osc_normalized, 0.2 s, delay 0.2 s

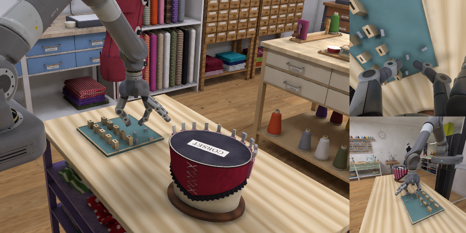R 642 206 852, 1 0 -100, 86 -52 1, 25, tips 0 -25 176, 30 125 157, 0 23 178, -30 125 157. Base. Camera -201 -898 1520, 63 65 -42, 73 -68 4

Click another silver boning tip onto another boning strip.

[0.000, 0.000, -0.013, 0.000, 0.000, 0.015, 0.69, 0.000, 0.010, 0.000, 0.000, 0.000, 0.000, 0.000, 0.000, 0.000, 0.000, 0.000, 0.000, 0.000, 0.000, 0.000]
